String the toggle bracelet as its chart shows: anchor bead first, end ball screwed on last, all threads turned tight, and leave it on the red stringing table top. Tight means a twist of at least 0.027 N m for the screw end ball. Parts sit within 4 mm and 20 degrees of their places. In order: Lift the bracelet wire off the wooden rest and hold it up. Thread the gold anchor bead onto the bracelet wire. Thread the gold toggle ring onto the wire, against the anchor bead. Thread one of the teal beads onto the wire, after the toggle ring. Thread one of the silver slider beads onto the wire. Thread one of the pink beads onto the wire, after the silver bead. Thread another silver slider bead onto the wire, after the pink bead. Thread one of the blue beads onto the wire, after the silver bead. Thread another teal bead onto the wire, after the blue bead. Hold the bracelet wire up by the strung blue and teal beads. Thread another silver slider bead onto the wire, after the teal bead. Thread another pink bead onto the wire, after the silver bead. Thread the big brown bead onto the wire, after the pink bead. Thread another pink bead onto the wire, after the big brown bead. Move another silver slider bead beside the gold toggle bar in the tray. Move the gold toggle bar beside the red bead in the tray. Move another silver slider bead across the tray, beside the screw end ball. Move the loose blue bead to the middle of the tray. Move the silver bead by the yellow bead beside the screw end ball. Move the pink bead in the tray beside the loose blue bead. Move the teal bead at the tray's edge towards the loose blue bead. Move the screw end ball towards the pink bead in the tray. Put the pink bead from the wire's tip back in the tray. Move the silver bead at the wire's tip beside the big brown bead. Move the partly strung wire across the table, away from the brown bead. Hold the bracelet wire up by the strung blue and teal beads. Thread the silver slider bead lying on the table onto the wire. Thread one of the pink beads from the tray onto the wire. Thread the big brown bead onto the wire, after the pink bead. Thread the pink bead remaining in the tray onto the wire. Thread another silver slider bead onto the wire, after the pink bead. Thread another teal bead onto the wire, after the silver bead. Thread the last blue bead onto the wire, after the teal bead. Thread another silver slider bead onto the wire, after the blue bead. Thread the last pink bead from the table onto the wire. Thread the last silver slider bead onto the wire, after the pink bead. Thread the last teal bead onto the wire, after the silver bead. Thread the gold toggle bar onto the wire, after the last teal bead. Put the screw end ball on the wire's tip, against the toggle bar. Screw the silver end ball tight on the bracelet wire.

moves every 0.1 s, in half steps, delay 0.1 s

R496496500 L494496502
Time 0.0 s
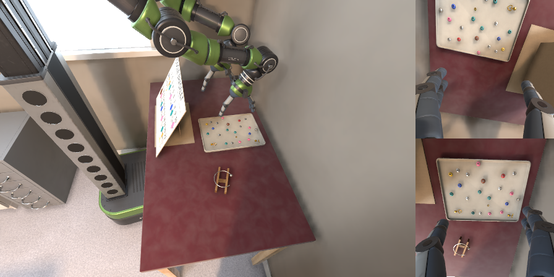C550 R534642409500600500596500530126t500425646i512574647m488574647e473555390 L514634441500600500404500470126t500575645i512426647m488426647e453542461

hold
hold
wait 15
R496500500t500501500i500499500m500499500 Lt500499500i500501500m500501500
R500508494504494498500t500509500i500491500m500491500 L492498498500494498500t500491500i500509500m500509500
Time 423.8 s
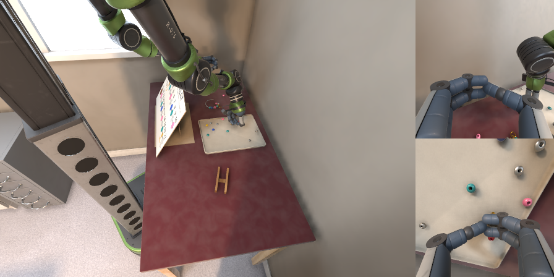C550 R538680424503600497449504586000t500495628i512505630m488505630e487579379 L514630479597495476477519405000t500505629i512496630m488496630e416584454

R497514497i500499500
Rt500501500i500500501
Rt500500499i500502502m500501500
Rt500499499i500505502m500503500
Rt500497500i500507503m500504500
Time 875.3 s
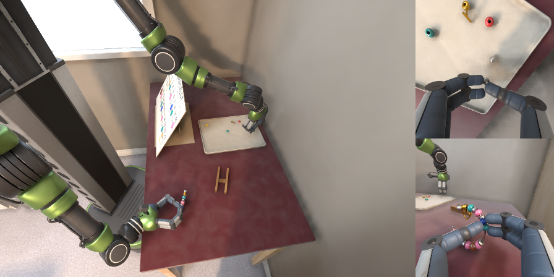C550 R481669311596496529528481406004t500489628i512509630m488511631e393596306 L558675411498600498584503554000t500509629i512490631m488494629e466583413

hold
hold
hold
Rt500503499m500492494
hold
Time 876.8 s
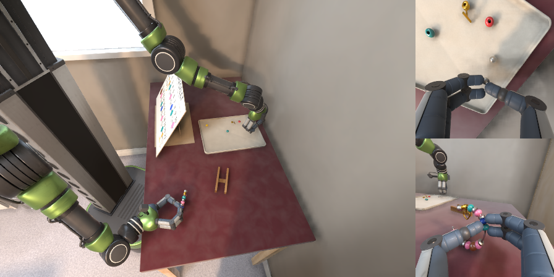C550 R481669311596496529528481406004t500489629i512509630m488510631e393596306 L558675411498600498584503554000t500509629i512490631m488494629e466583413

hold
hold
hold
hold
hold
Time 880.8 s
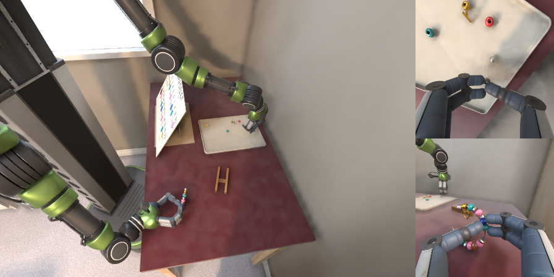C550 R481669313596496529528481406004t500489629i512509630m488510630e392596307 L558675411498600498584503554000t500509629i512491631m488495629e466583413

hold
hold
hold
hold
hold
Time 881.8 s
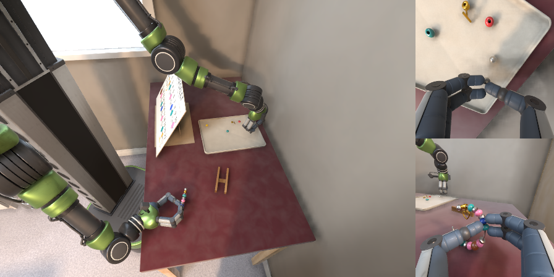C550 R481669313596496529528481406004t500489629i512509630m488510630e392596307 L558675411498600498584503554000t500509630i512491631m488495629e466583413

hold
hold
Lt500497498i500503499
hold
hold
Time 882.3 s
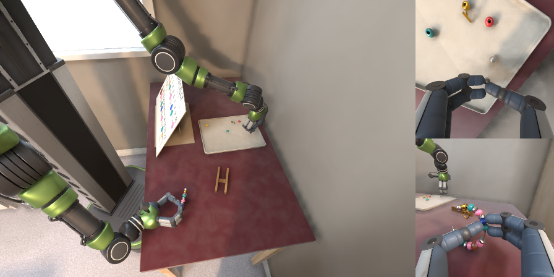C550 R481669313596496529528481406004t500489629i512509630m488510630e392596307 L558675411498600498584503554000t500509629i512491631m488495629e466583413

hold
hold
hold
hold
hold
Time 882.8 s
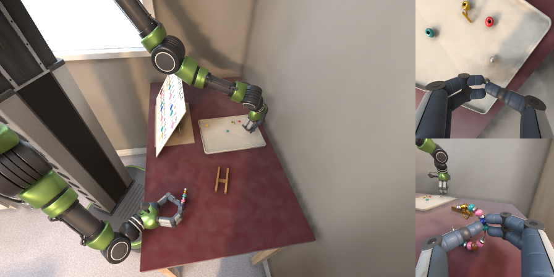C550 R481669313596496529528481406004t500489629i512509630m488510630e392596307 L558675411498600498584503554000t500509629i512491631m488495629e466583413

hold
hold
hold
hold
hold
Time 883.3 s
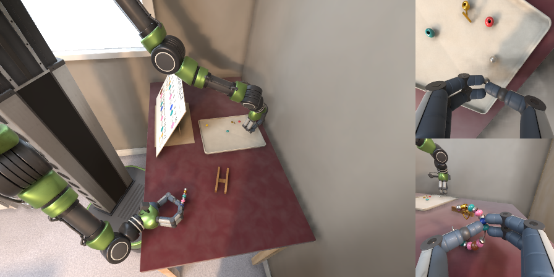C550 R481669313596496529528481406004t500489629i512509630m488510630e392596307 L558675411498600498584503554000t500509629i512491631m488495629e466583413

hold
hold
hold
hold
hold
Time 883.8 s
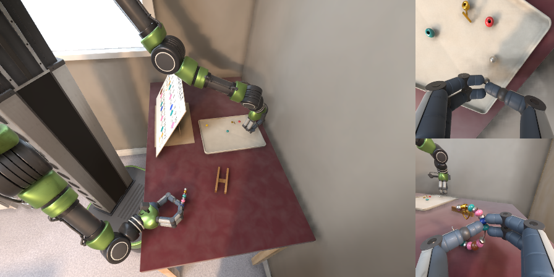C550 R481669313596496529528481406004t500489629i512509630m488510630e392596307 L558675411498600498584503554000t500509629i512491631m488495629e466583413

hold
hold
hold
hold
hold
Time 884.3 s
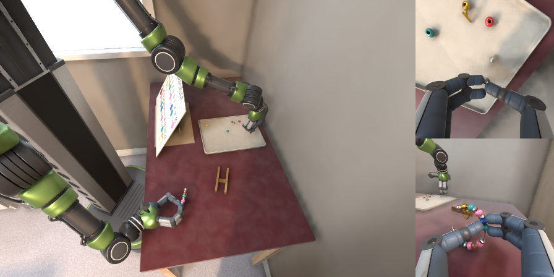C550 R481669313596496529528481406004t500489629i512509630m488510630e392596307 L558675411498600498584503554000t500509629i512491631m488495629e466583413

hold
hold
hold
hold
hold
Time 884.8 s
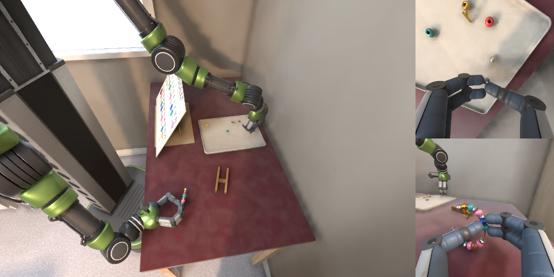C550 R481669313596496529528481406004t500489629i512509630m488510630e392596307 L558675411498600498584503554000t500509629i512491631m488495629e466583413

hold
hold
hold
hold
hold
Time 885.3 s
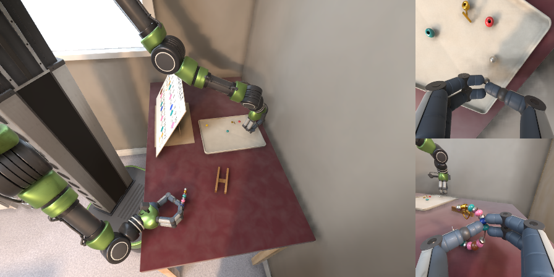C550 R481669313596496529528481406004t500489629i512509630m488510630e392596307 L558675411498600498584503554000t500509629i512491631m488495629e466583413

hold
hold
hold
hold
hold
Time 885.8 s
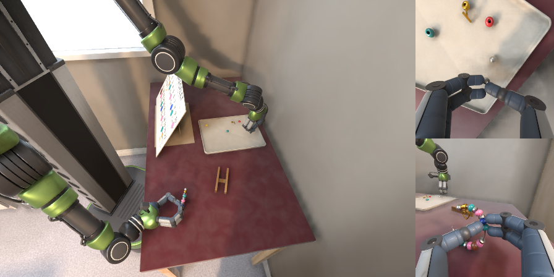C550 R481669313596496529528481406004t500489629i512509630m488510630e392596307 L558675411498600498584503554000t500509629i512491631m488495629e466583413

hold
hold
hold
hold
hold
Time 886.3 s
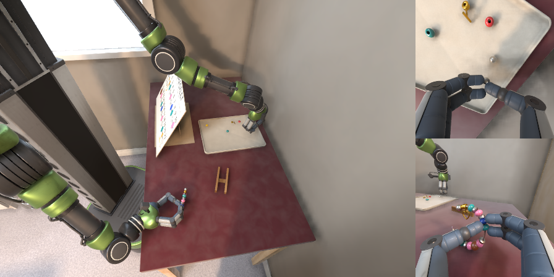C550 R481669313596496529528481406004t500489629i512509630m488510630e392596307 L558675411498600498584503554000t500509629i512491631m488495629e466583413

hold
hold
hold
hold
hold
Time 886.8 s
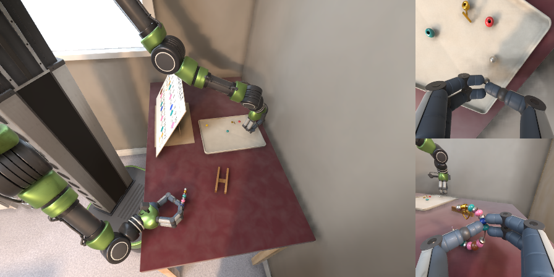C550 R481669313596496529528481406004t500489629i512509630m488510630e392596307 L558675411498600498584503554000t500509629i512491631m488495629e466583413

hold
hold
hold
hold
hold
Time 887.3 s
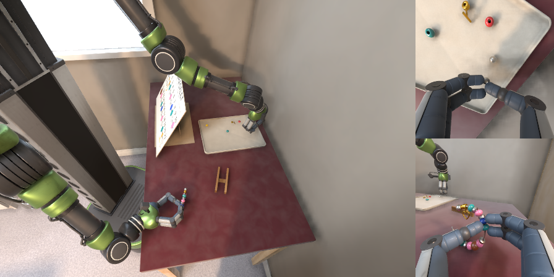C550 R481669313596496529528481406004t500489629i512509630m488510630e392596307 L558675411498600498584503554000t500509629i512491631m488495629e466583413

hold
hold
hold
hold
hold
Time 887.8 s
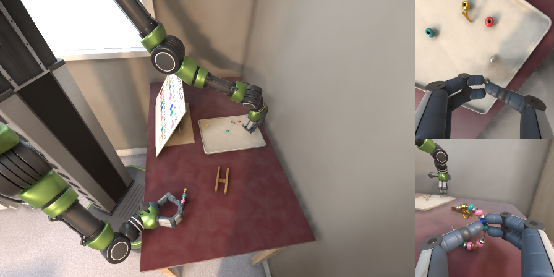C550 R481669313596496529528481406004t500489629i512509630m488510630e392596307 L558675411498600498584503554000t500509629i512491631m488495629e466583413

hold
hold
hold
hold
hold
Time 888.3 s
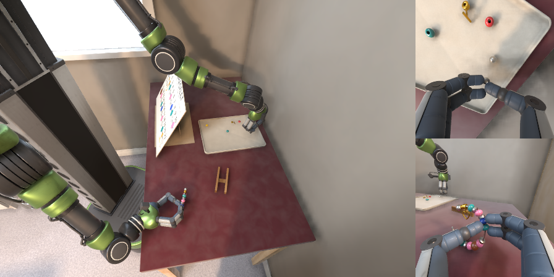C550 R481669313596496529528481406004t500489629i512509630m488510630e392596307 L558675411498600498584503554000t500509629i512491631m488495629e466583413

hold
hold
hold
hold
hold
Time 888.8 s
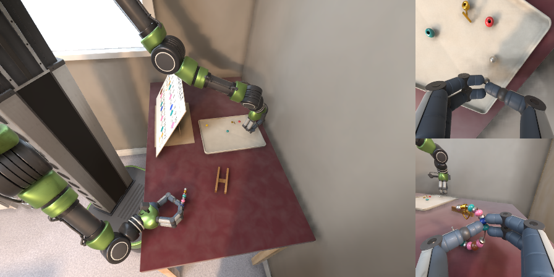C550 R481669313596496529528481406004t500489629i512509630m488510630e392596307 L558675411498600498584503554000t500509629i512491631m488495629e466583413

hold
hold
hold
hold
Rt500504498m500493495
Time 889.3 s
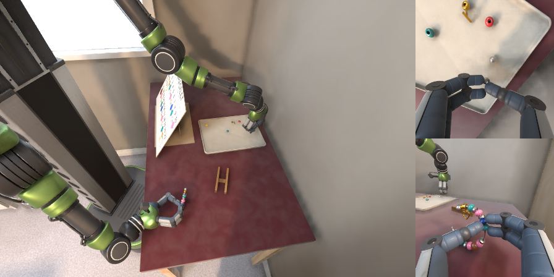C550 R481669313596496529528481406004t500489629i512509630m488510630e392596307 L558675411498600498584503554000t500509629i512491631m488495629e466583413

hold
hold
hold
hold
hold
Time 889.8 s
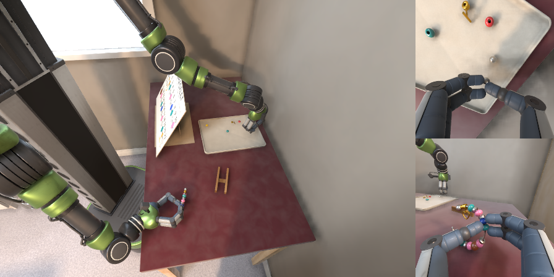C550 R481669313596496529528481406004t500489629i512509630m488511631e392596307 L558675411498600498584503554000t500509629i512491631m488495629e466583413

hold
hold
hold
hold
hold
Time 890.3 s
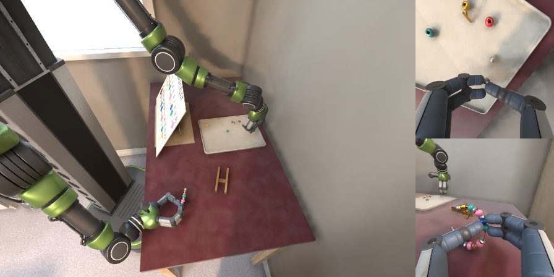C550 R481669313596496529528481406004t500489629i512509630m488511631e392596307 L558675411498600498584503554000t500509629i512491631m488495629e466583413

hold
hold
hold
hold
hold
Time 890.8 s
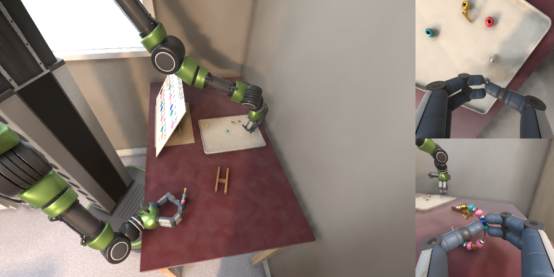C550 R481669313596496529528481406004t500489629i512509630m488511631e392596307 L558675411498600498584503554000t500509629i512491631m488495629e466583413

hold
hold
hold
hold
hold
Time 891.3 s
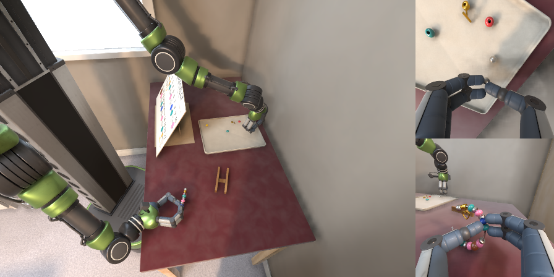C550 R481669313596496529528481406004t500489629i512509630m488511631e392596307 L558675411498600498584503554000t500509629i512491631m488495629e466583413

hold
hold
hold
hold
Lt500497497i500503499
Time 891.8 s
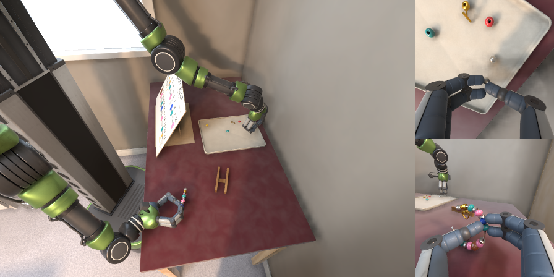C550 R481669313596496529528481406004t500489629i512509630m488511631e392596307 L558675411498600498584503554000t500509629i512491631m488495629e466583413

hold
hold
hold
hold
hold
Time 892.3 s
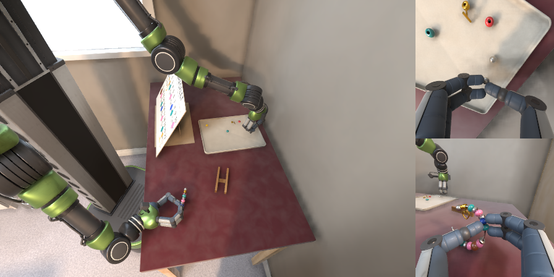C550 R481669313596496529528481406004t500489629i512509631m488511631e392596307 L558675411498600498584503554000t500509628i512490632m488495629e466583413

hold
hold
hold
hold
hold
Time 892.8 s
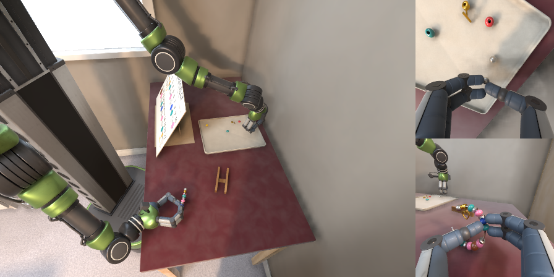C550 R481669313596496529528481406004t500489629i512509631m488511631e392596307 L558675411498600498584503554000t500509628i512490632m488495629e466583413

hold
hold
hold
hold
hold
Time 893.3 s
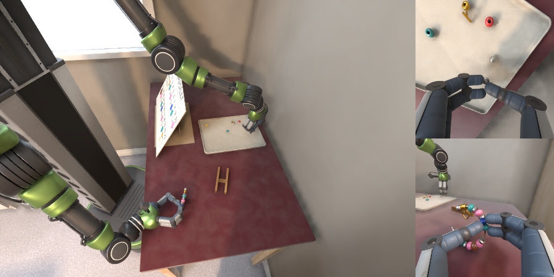C550 R481669313596496529528481406004t500489629i512509631m488511631e392596307 L558675411498600498584503554000t500509628i512490632m488495629e466583413

hold
hold
hold
hold
Lt500497499i500504498
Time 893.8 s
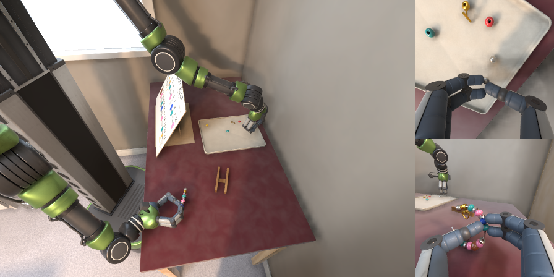C550 R481669313596496529528481406004t500489629i512509631m488511631e392596307 L558675411498600498584503554000t500509628i512490632m488495629e466583413

hold
hold
hold
hold
hold
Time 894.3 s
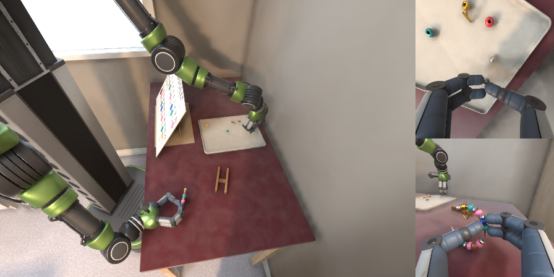C550 R481669313596496529528481406004t500489629i512509630m488511631e392596307 L558675411498600498584503554000t500508629i512490632m488495629e466583413

hold
hold
hold
hold
hold
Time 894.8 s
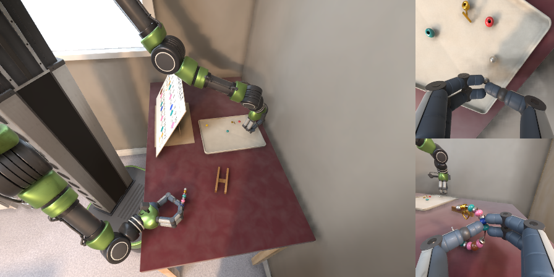C550 R481669313596496529528481406004t500489629i512509631m488511631e392596307 L558675411498600498584503554000t500508629i512490632m488495629e466583413

hold
hold
hold
hold
hold
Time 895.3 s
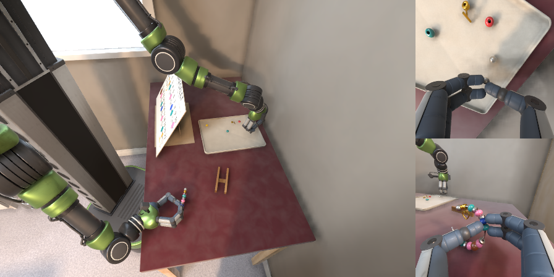C550 R481669313596496529528481406004t500489629i512509631m488511631e392596307 L558675411498600498584503554000t500508629i512490632m488495629e466583413

hold
hold
hold
hold
hold
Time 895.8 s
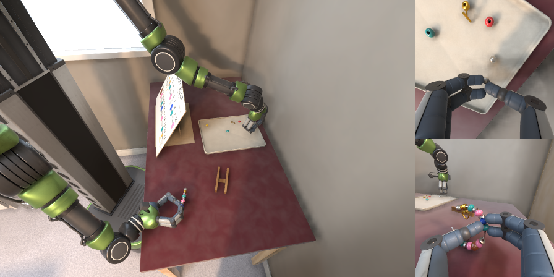C550 R481669313596496529528481406004t500489629i512509631m488511631e392596307 L558675411498600498584503554000t500508629i512490632m488495629e466583413

hold
hold
hold
hold
hold
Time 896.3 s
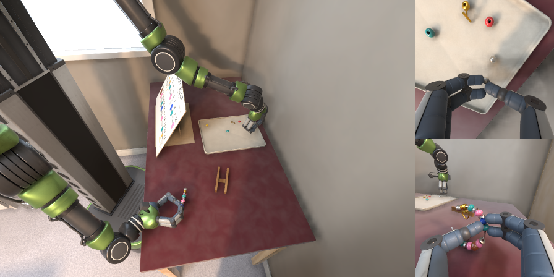C550 R481669313596496529528481406004t500489629i512509631m488511631e392596307 L558675411498600498584503554000t500508629i512490632m488495629e466583413

hold
Lt500498499i500505497
hold
hold
hold
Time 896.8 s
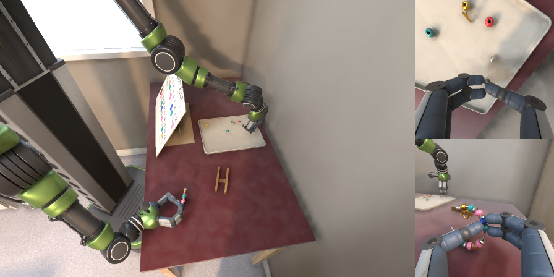C550 R481669313596496529528481406004t500489629i512509631m488511631e392596307 L558675411498600498584503554000t500509629i512491631m488495629e466583413

L487486484500504503500
L472476466498508507500
L451464439496512508500
L432460419493514508500
L421456405492514506500
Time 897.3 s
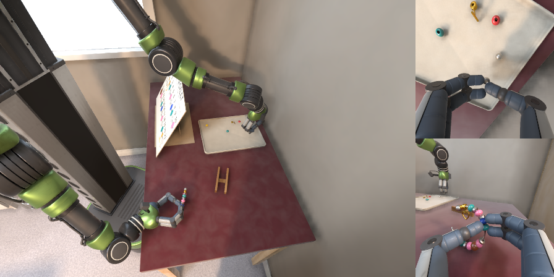C550 R481669313596496529528481406004t500489629i512509631m488511631e392596307 L555673407495600497586505551000t500509629i512491631m488495629e462585413

L415456397491514508500
L412456396489514506500
L412456396489514506500
L410458398488514504500
L409460396487514503500
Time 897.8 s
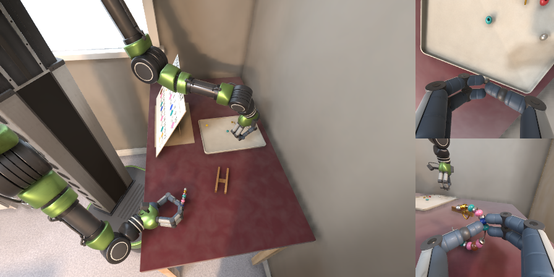C550 R481669313596496529528481406004t500489629i512509631m488511631e392596307 L540665388491599493590511543000t500509629i512491631m488495629e447592410

L407464397487514503500
L405466397487514503500
L403470398486516501500
L402476400486516501500
L400484401483518501500
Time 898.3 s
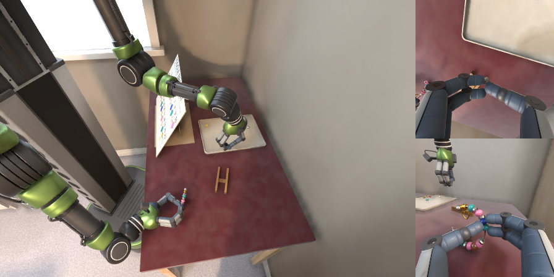C550 R481669313596496529528481406004t500489629i512509631m488511631e392596307 L522658368489598486593515533000t500509629i512491631m488495629e435595410

L398492402483518501500
L397502403480520501500
L395510405479522499500
L396522409476524499500
L397534413473526498500
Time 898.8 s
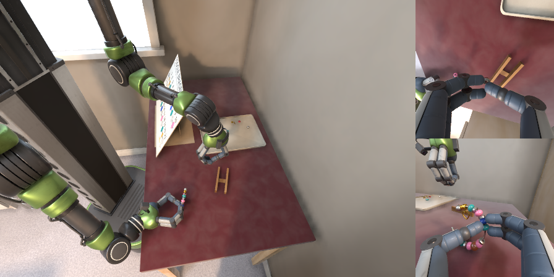C550 R481669313596496529528481406004t500489629i512509631m488511631e392596307 L505656351487597478596517521000t500509629i512491631m488495629e426597412

L403546421470530498500
L412554432468532495500
L432554450468532495500
L451546465469530494500
L471538477
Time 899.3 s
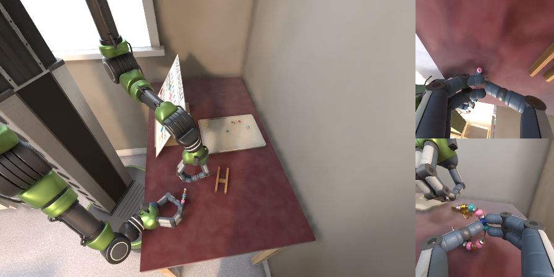C550 R481669313596496529528481406004t500489629i512509631m488511631e393596307 L486664334483591463599517497000t500509629i512491631m488495629e419598417

L483532485488512497500
L491526489
L494520489497502500500
L497512493
hold
